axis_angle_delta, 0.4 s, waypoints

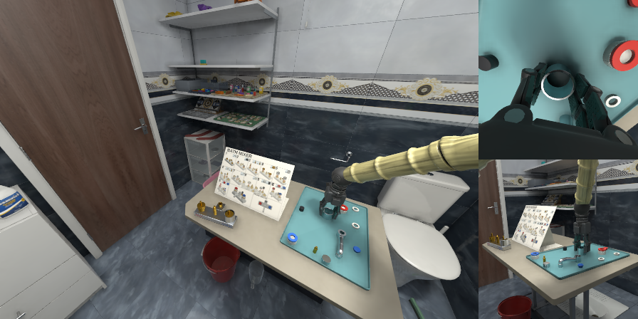R 720 -468 38, 1 0 -100, -36 -93 0, 51. Base. Camera 140 -1 702, 86 0 -51, 0 -100 0

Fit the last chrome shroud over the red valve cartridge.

position: -0.7 1.9 8.7; gripper: 4.3
base: 0.0 0.0 0.0
